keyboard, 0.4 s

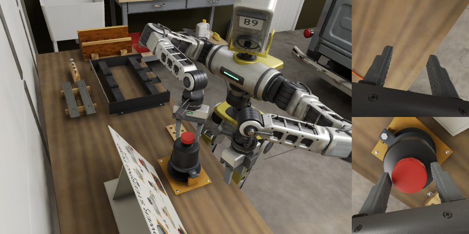R 78 640 697, -3 99 -13, -97 0 24, 57. L 214 645 537, 0 100 0, 78 0 63, 50. Base. Camera 828, 4 63 78, 100 -6 0

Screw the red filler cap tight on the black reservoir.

R> f1 i7 q18 l1
